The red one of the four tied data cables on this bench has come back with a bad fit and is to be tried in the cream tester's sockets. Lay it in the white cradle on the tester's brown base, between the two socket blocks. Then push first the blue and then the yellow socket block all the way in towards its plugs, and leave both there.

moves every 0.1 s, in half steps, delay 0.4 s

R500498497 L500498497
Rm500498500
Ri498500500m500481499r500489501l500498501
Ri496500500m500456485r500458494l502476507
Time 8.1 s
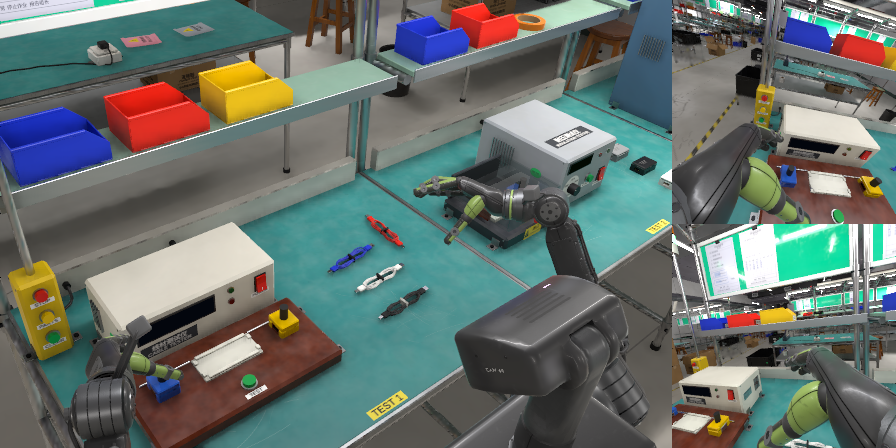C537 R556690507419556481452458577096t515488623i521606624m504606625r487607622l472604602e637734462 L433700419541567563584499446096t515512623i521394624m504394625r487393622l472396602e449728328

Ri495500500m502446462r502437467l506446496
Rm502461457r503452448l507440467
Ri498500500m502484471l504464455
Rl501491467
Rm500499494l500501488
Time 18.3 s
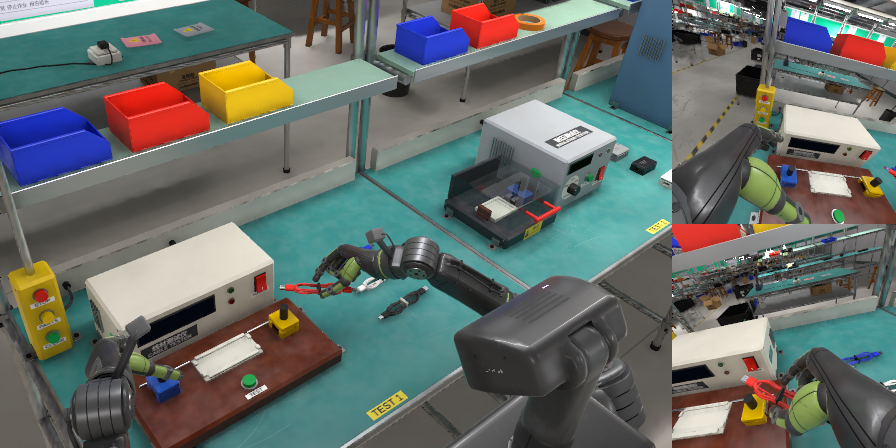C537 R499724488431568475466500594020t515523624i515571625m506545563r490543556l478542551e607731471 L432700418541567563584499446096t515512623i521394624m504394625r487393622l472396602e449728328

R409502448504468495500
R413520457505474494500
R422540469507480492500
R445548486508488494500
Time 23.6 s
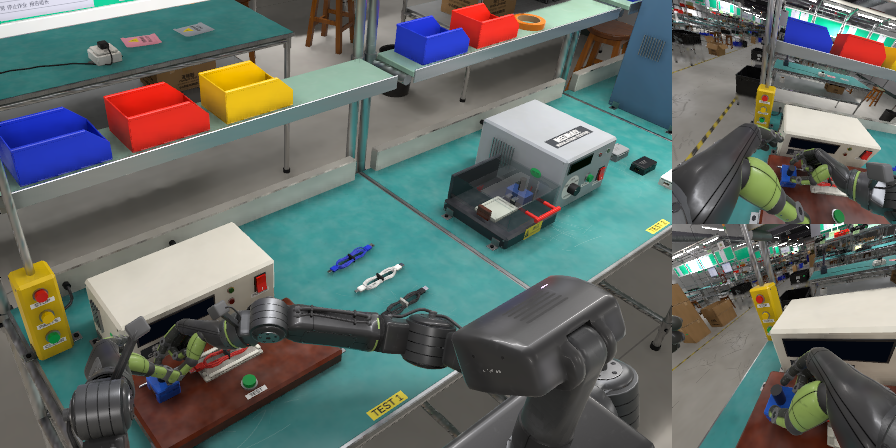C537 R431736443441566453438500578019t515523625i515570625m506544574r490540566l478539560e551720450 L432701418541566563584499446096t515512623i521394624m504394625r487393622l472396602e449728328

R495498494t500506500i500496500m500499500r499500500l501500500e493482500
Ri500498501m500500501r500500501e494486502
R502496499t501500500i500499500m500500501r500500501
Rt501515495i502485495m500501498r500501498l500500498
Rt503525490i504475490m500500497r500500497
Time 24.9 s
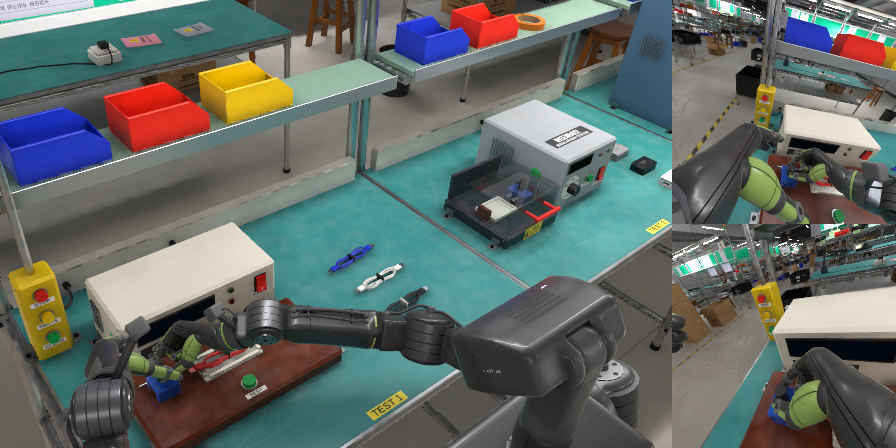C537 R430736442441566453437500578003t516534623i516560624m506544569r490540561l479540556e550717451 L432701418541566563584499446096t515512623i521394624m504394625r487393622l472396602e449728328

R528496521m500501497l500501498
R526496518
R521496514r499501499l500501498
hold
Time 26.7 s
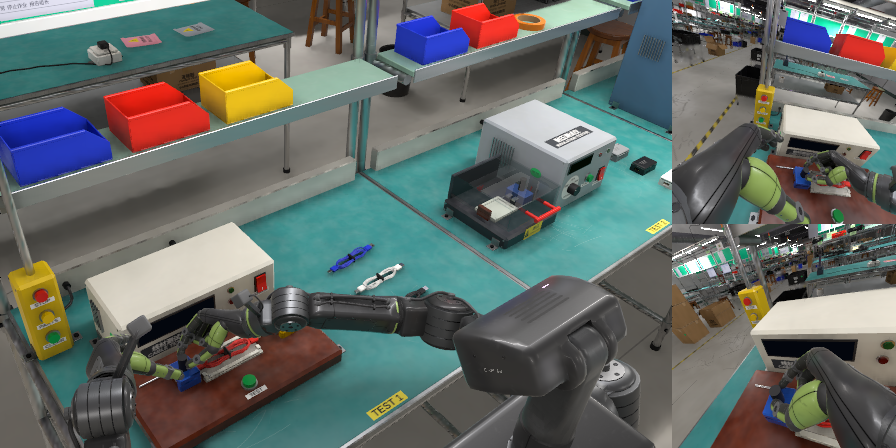C537 R440736450441566453438500578008t516531624i516564625m507545563r490542556l478542550e560717460 L433700419541567563584499446096t515512623i521394624m504394625r487393622l472396602e449728329

R576466551i500501500m500500505r500500504l500500502e565486544
R582482553502500499500m500500502r500500502l500500502
R586494555m499500501r500500502 L502498499
R588494554l501500502
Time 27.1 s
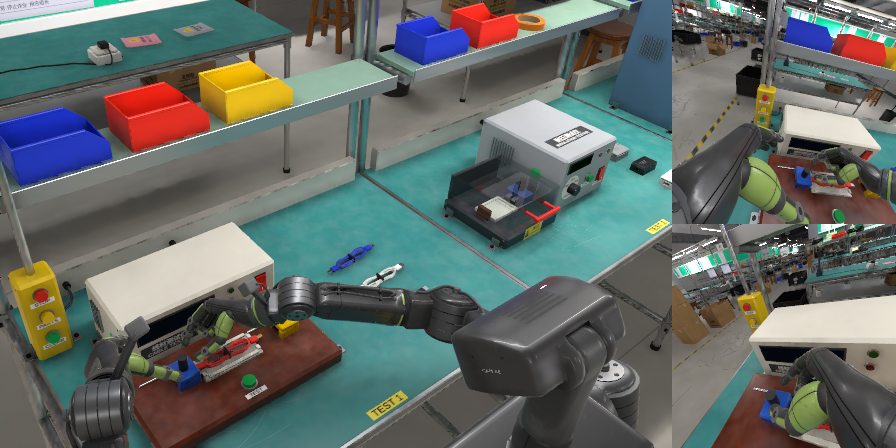C537 R444730453441566453438500578018t515524624i515569625m507544569r490540561l479539555e564715464 L432701418541566563584499446096t515512623i521394624m504394625r487393622l472396602e449728328

R588498554m500500501
R586496555e583494521
R586498555l500500501
R585498554
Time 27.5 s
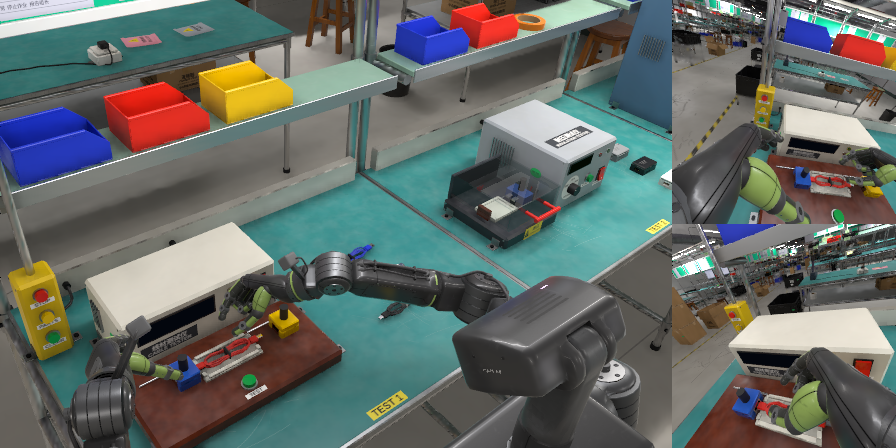C537 R461725465441566454438500579019t515523625i515571625m506544573r490540565l478539558e580714472 L432700418541566563584499446096t515512623i521394624m504394625r487393622l472396602e449728328

R584510552502500499500
R576522548
R552550533
R526570515
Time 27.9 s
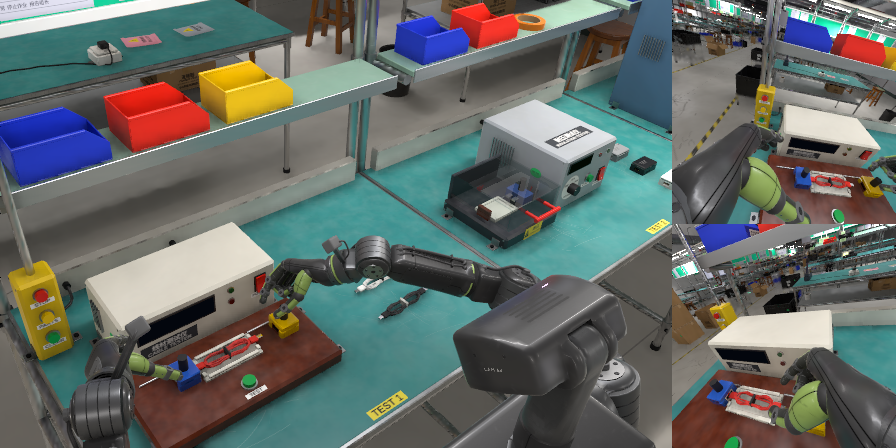C537 R480725477441566454438500579019t515523625i515571625m506543574r490540566l479539559e598713477 L432700418541566563584499446096t515512623i521394624m504394625r487393622l472396602e449728328

R507566502
R500546497
R499522496e497504500
hold
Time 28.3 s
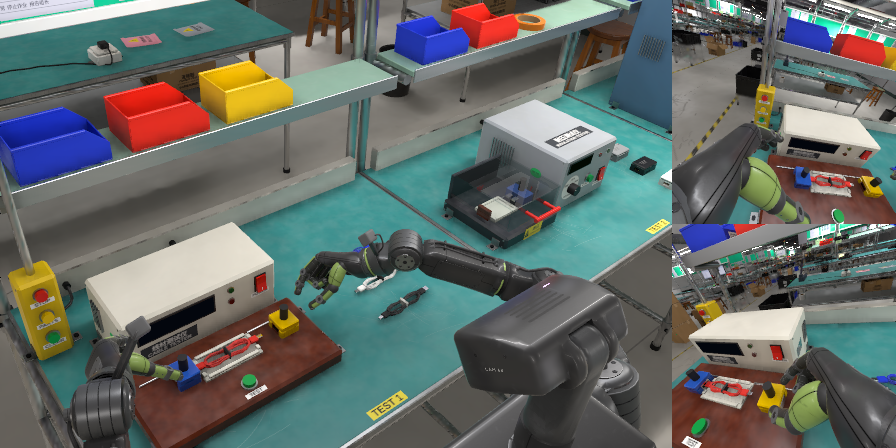C537 R495731486441567454438499579019t515523625i515571625m506543574r490540566l479539560e612716477 L433700418541566563584499446096t515512623i521394624m504394625r487393622l472396602e449728328

R503496500500500500500
R502498499
R500498497
R492498489
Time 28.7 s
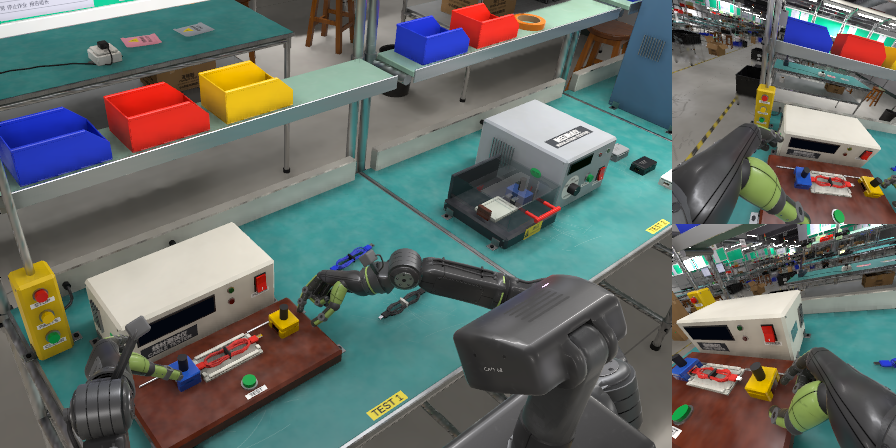C537 R495742486442567454438500578019t515523625i515571625m506543574r490540566l479539560e614720475 L432701418541566563584499446096t515512623i521394624m504394625r487393622l472396602e449728328

R484498479
R480498477
R479498478
R476498478
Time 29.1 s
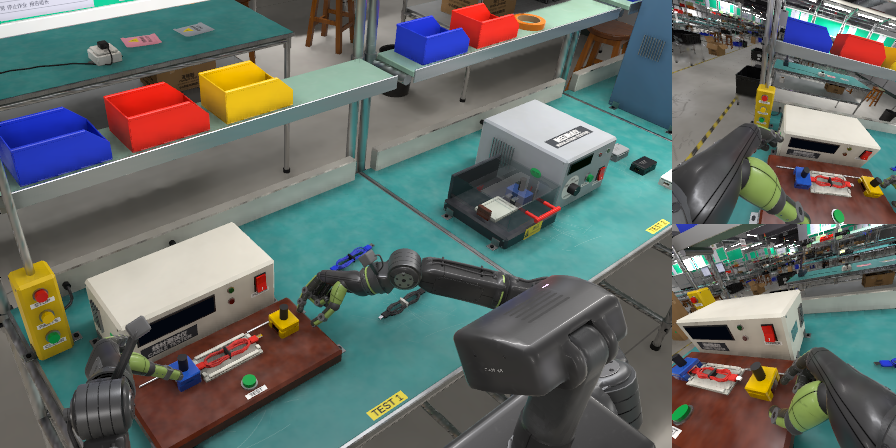C537 R495742486442567454438500578019t515523625i515571625m506543574r490540566l479539560e614720475 L432700418541567563584499446096t515512623i521394624m504394625r487393622l472396602e449728328

R476498478
R477498480
R479498478i500499500
R481498482
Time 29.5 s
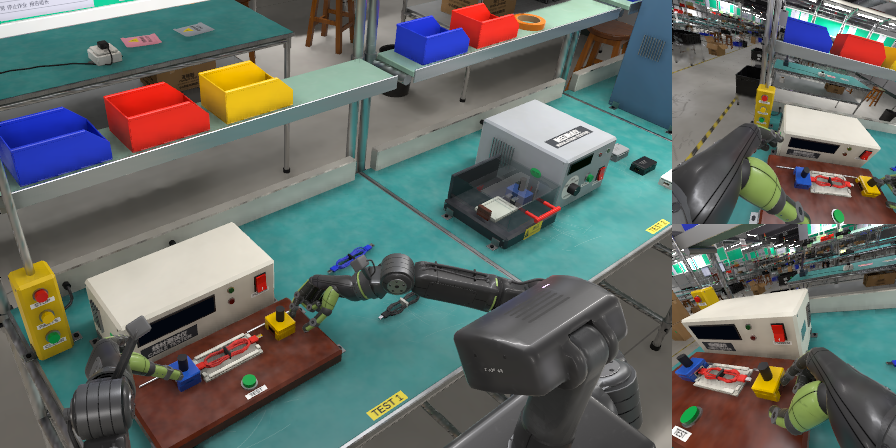C537 R491742483442567454438500578019t515523625i515571625m506543574r490540566l479539560e610721475 L433700418541567563584499446096t515512623i521394624m504394625r487393622l472396602e449728328

R484498485
R491498492
hold
hold
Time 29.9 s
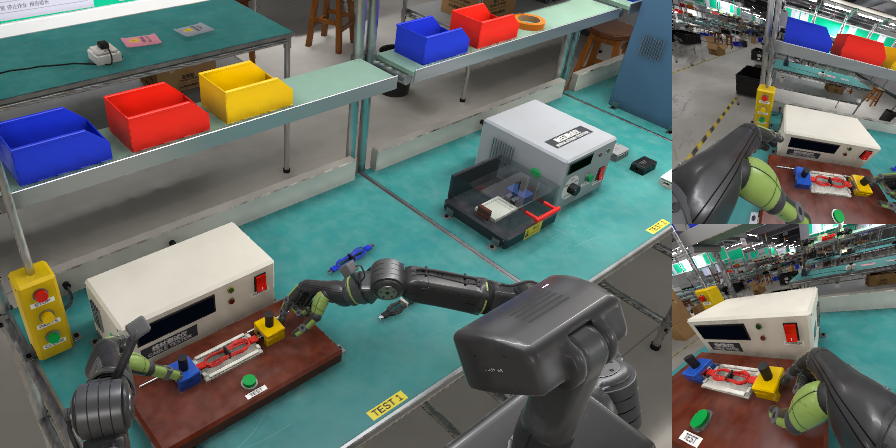C537 R486742478442567454438500578019t515523625i515571625m506543574r490540566l479539560e605722475 L432700418541567563584499446096t515512623i521394624m504394625r487393622l472396602e449728328

hold
R512486503
R527472512t500495500i501506501
R539446516t500483500i501518500
R543426510t500472500i500528500e532458513
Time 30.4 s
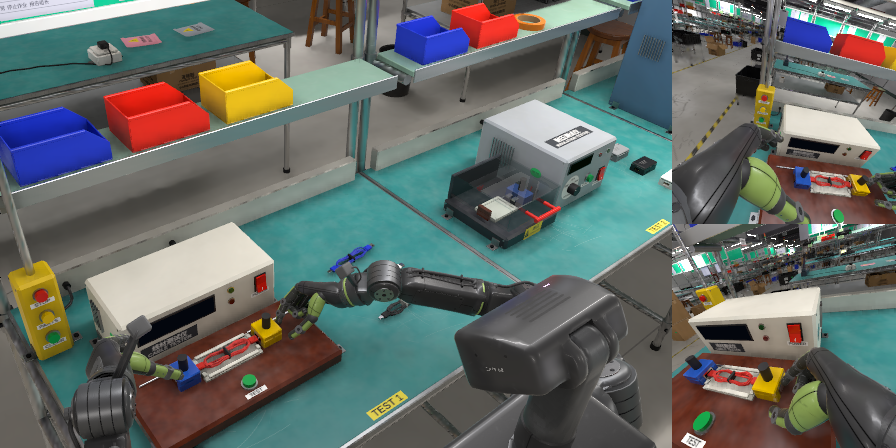C537 R484742477441567455438500579019t515523625i514570625m506543574r490540566l479539560e604722475 L433700419541567563584499446096t515512623i521394624m504394625r487393622l472396602e449728328

R541412502t500473499i500527498 L504496499
R535416494t500481497i500517497
R526432491t500492498
R517452492
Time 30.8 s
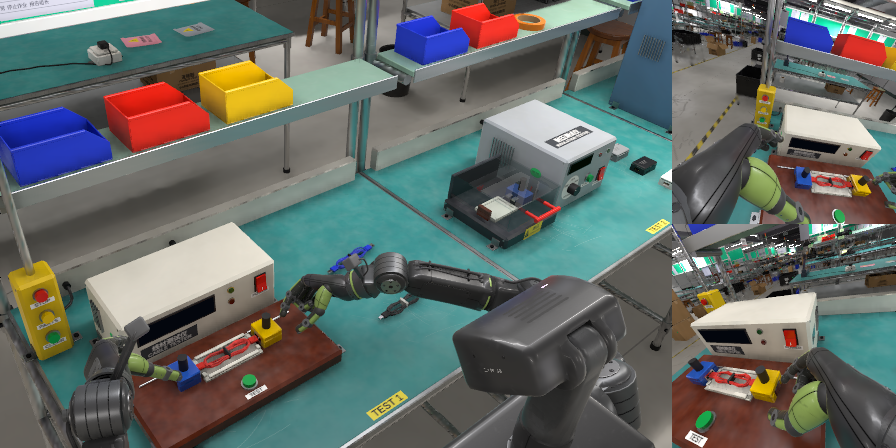C537 R489736479442567454438500578029t515517625i515578626m506544574r490540566l479539560e607719476 L432701418541566563584499446096t515512623i521394624m504394625r487393622l472396602e449728328

R510474497
hold
L503498500
hold
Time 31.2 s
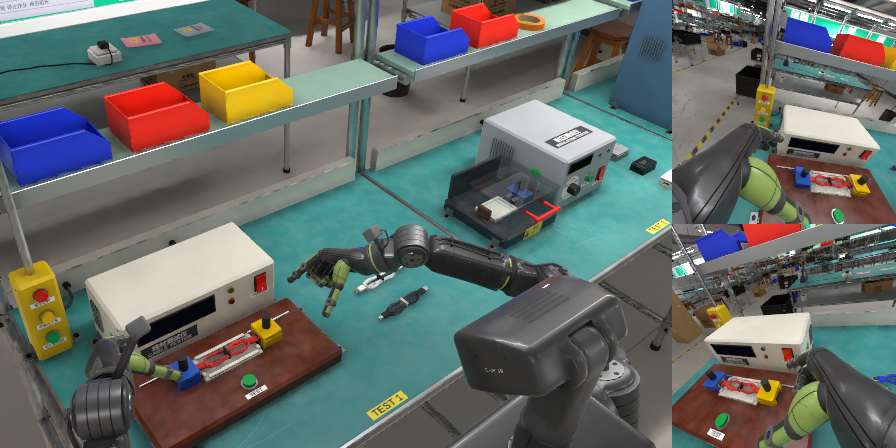C537 R496719479442567454438500579071t515489623i515605624m506544574r490540566l479539560e613711478 L433700418541566563584499446096t515512623i521394624m504394625r487393622l472396602e449728328

hold
hold
R500498497
hold
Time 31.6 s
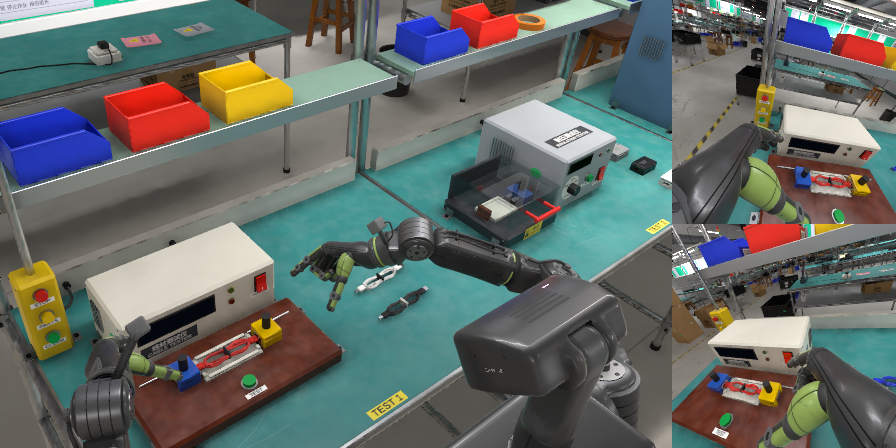C537 R497716479442567454438500578072t515488623i515606624m506544574r490540566l479539560e613710478 L432700418541567563584499446096t515512623i521394624m504394625r487393622l472396602e449728328

hold
hold
hold
hold
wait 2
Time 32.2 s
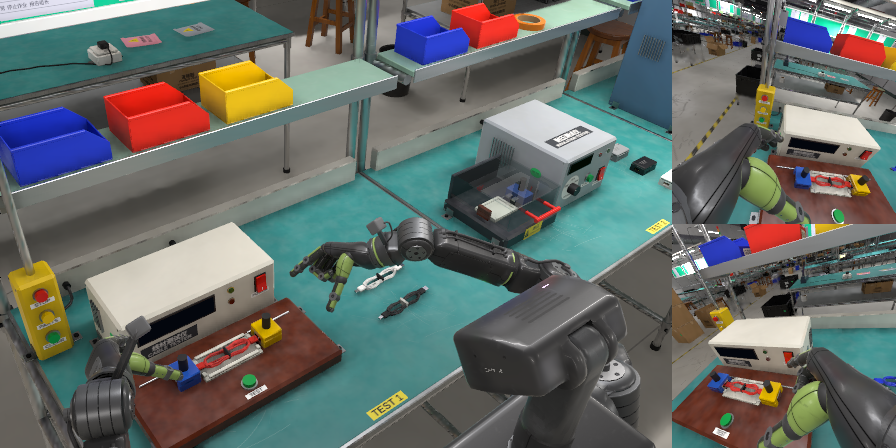C537 R497716478442567454438500578072t515488623i515606624m506544574r490540566l479539560e613710478 L433700418541566563584499446096t515512623i521394624m504394625r487393622l472396602e449728328

hold
hold
hold
hold
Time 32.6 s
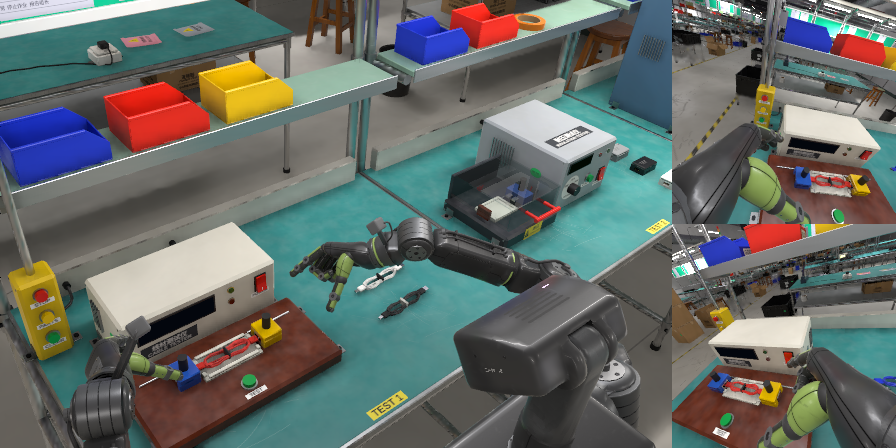C537 R497716478442567454438500578072t515488623i515606624m506544574r490540566l479539560e613710478 L432700418541566563584499446096t515512623i521394624m504394625r487393622l472396602e449728328

hold
hold
hold
hold
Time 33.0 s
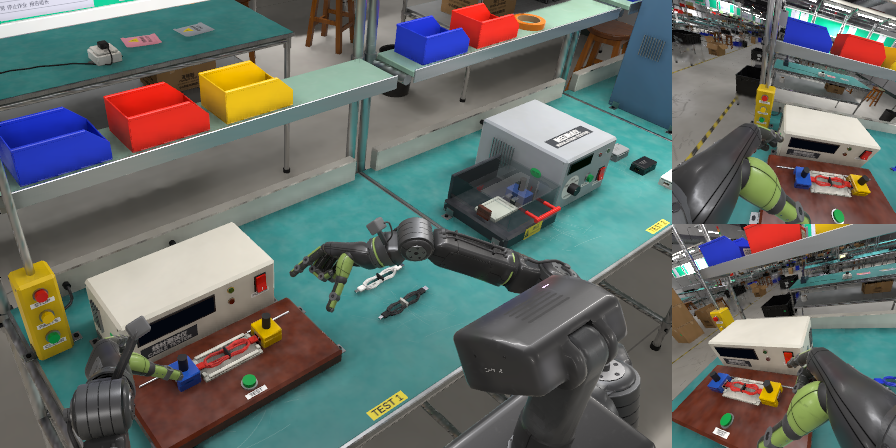C537 R497716478442567454438500578072t515488623i515606624m506544574r490540566l479539560e613710478 L432700418541566563584499446096t515512623i521394624m504394625r487393622l472396602e449728328

done
